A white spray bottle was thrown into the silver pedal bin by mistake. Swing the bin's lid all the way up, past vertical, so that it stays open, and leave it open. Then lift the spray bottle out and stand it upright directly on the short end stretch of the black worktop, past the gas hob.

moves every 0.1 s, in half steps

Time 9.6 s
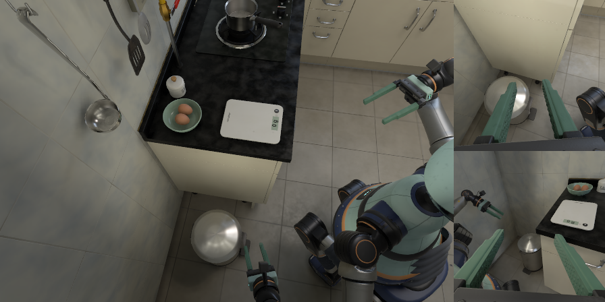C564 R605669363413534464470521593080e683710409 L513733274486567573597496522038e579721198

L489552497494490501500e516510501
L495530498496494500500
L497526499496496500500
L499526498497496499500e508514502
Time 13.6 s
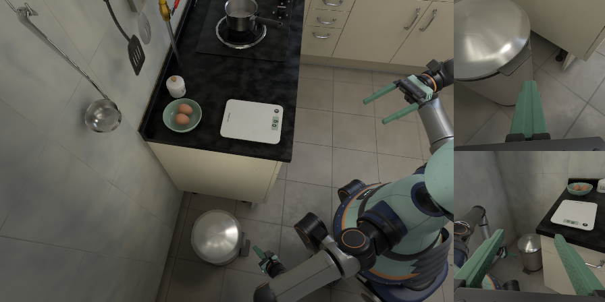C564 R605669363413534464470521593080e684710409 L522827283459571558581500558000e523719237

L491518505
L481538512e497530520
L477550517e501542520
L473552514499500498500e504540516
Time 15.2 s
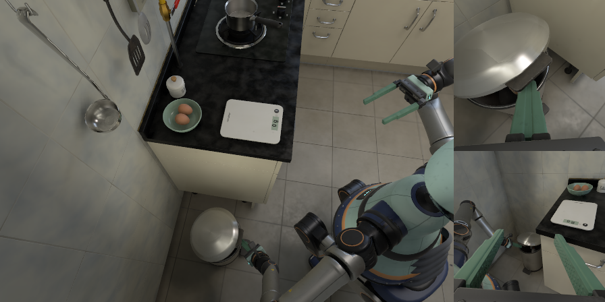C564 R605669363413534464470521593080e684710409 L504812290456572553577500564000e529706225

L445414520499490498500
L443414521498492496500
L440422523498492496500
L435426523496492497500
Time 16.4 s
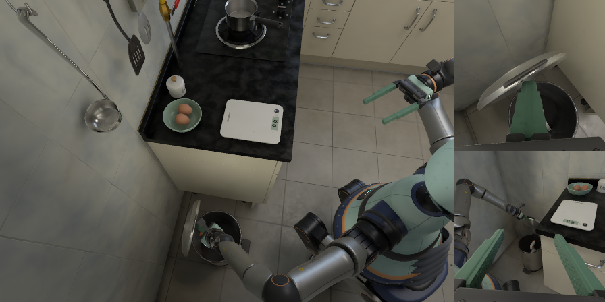C564 R605669363413534465470521593080e684710409 L459774300451578539562500579000e526675245

L443490512499494498500
L452496507499496498500
L457498509500496500500
L463500506
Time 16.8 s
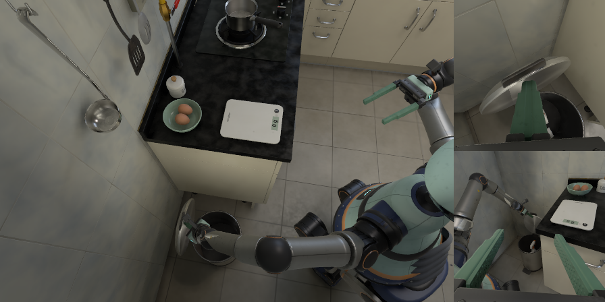C564 R605669363413534465470521593080e684710409 L448773302451579537559499581000e523671265

L472498506498498501500
L486498503
hold
hold
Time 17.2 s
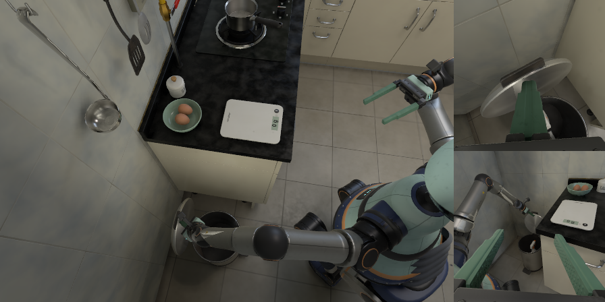C564 R605669363413534464470521593080e684710409 L445772303450579536558500581000e522673271

hold
L525510491500498500510
L549524485500498500525
L567542485501498497500
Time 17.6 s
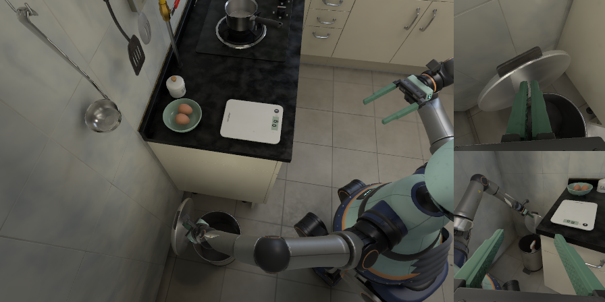C564 R605669363413534464470521593080e684710409 L450775301450579535557500582008e522673261

L572558487499496498528
L566574492499490498500
L558586494498486496522
L550590492498486496500
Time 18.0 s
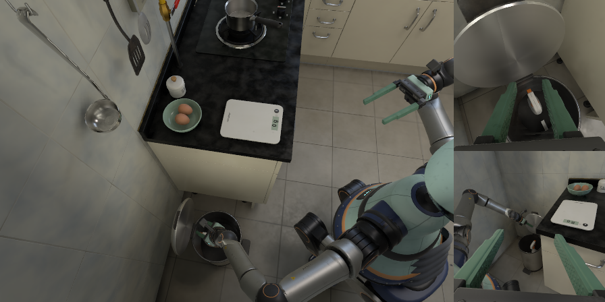C564 R605669363413534464470521593080e684710409 L464790299449580531552500585044e523694236

L549592490498484496515
L550592492499484498500
L550590492499484498511
L545580490499486498500
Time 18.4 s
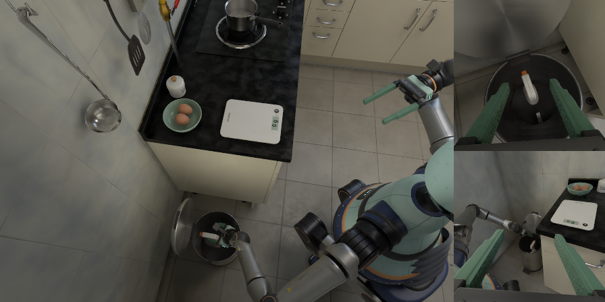C564 R605669363413534464470521593080e684710409 L475810298447581525542500591068e527718230

L538568491498488496504
L528550494499492498500
L519534497499496498500
L510518497
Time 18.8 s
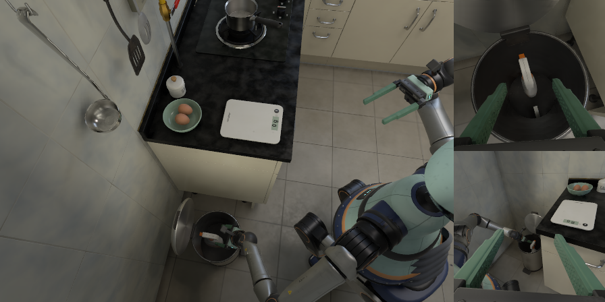C564 R605669363413534464470521593080e684710409 L481821296447582520536500593072e531730229

L502504499500498500500
L500500500
hold
L498504501500500500497
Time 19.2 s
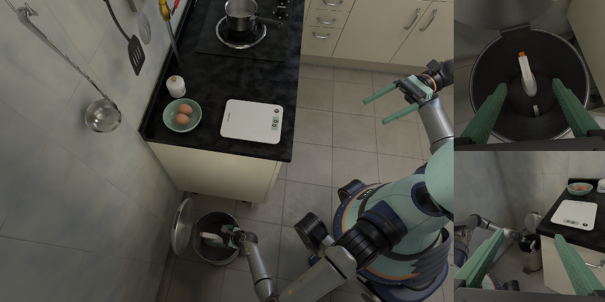C564 R605669363413534464470521593080e684710409 L482822296447582520535500594072e531731229

L488520502500496500500
L477540503500490500492
L469558505500486500500
L464568508500484500488
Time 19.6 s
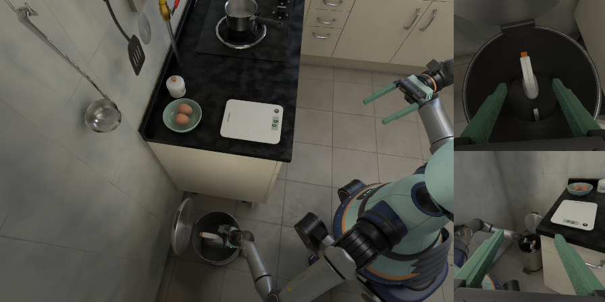C564 R605669363413534464470521593080e684710409 L477830297446582516529500596070e534741233

L465568507499484498500
L468562508499488498497
L473554505500492500500
L480548504500494500500
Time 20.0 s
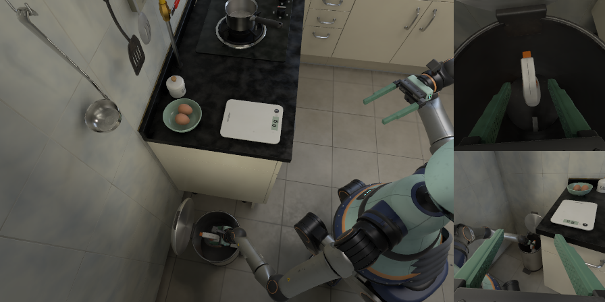C564 R605669363413534464470521593080e684710409 L470844298445583511520500598058e537753244

L481544503
L481542503
L486536503
L490526503501500502497
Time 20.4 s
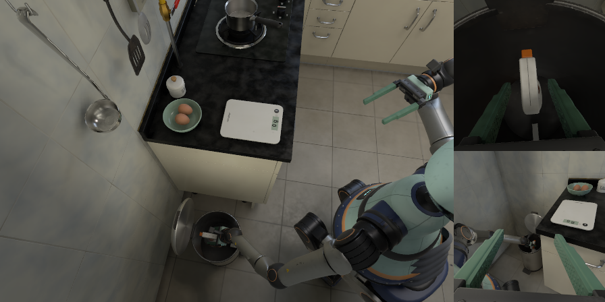C564 R605669363413534464470521593080e684710409 L466853299445583510518500598058e538758253

L494514501
hold
hold
hold
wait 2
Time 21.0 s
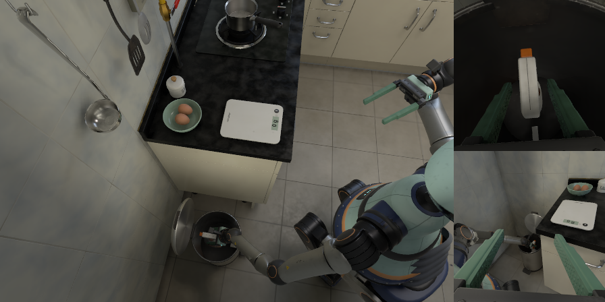C564 R605669363413534464470521593080e684710409 L465855299445583510518500598055e539759256

L500500500500500500460
L500500500500500500460
L500500500500500500460
L500500500500500500460
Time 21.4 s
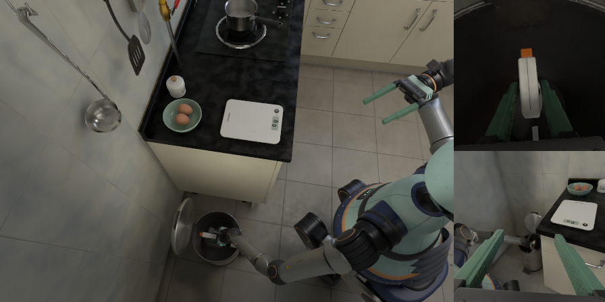C564 R605669363413534464470521593080e684710409 L465855299445583510518500598029e539759256

L500500500500500500466
hold
hold
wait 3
R500498500 L500498500
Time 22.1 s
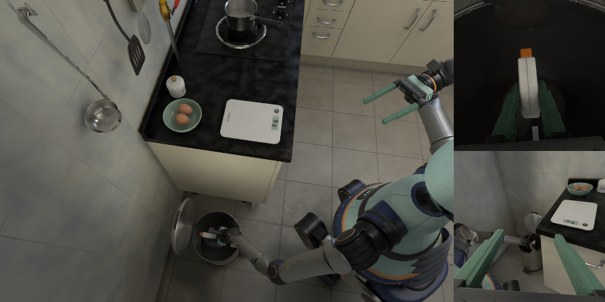C564 R605669363413534464470521593080e684710409 L465855299445583510518500598024e539759256

R500490500e496492500 L500490500e501492497
R500480500e497480499 L500478500e501480497
R502468499e500468500 L498462501e500466500
R502460499e500460500 L496450502e499458498
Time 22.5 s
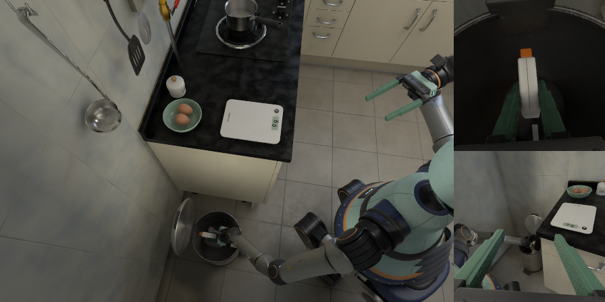C564 R605663363413534464470521593080e683706409 L466850299445583510518500598024e539756255

R500452500e498452501 L500442500e498450488
R501448502e498450501 L501438502e496450484
R502448499e498450501 L498442501e496452488
R502458499e500458500 L497454499e500458496
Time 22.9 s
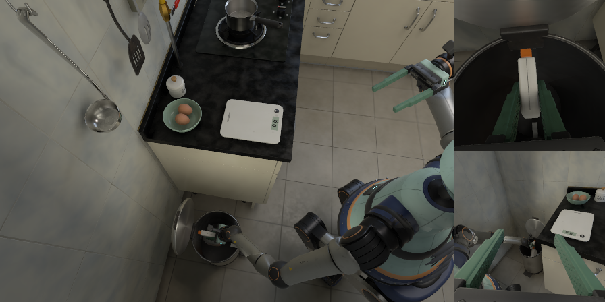C564 R605652363413534464470521593080e683695409 L466838299445583510518500598024e538745254

R500462500e500462500 L500458500e501460497
R501464502e502464499 L503458501e501460497
R503460501e500462500 L500454500e500458496
R503460501e500462500 L500456500e499458498
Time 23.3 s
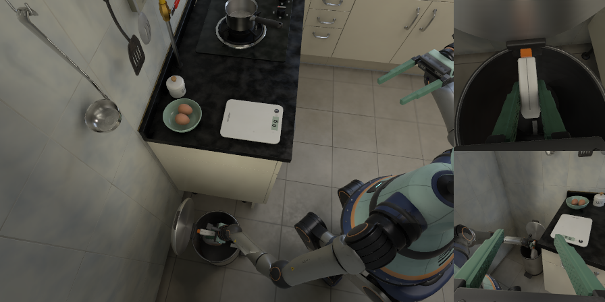C564 R605644363413534464470521593080e683686409 L466830299445583510518500598024e538736254

R502460499e500460500 L500456500e499458498
R500458500e500458500 L500454500e500458496
R502460499e500460500 L500454500e501460497
R502460499e502460499 L500456500e501458497
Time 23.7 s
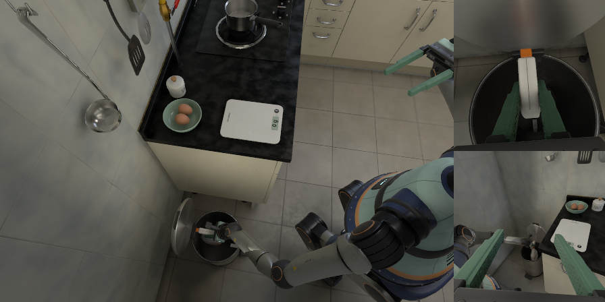C564 R605635363413534464470521593080e683677409 L466821299445583510518500598024e538728254

R502462499e502462499 L501456502e499458498
R501462502e500462500 L500456500e499458498
R503460501e500460500 L499454498e501458497
R502456499e500458500 L500454500e501458497
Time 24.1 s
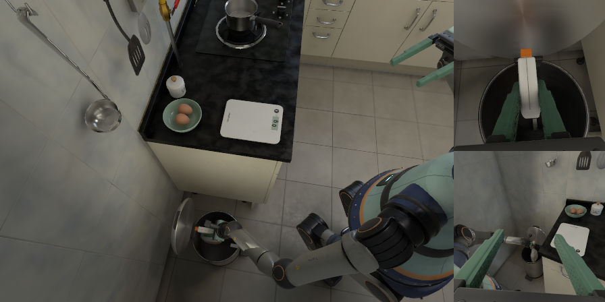C564 R605626363413534464470521593080e683669409 L466812299445583510518500598024e538719254

R502458499e500458500 L500454500e499458498
R501460502e500460500 L500456500e499458498
R501466502e503464501 L500460500e501460502
R502474499e504472500 L500468500e504466507
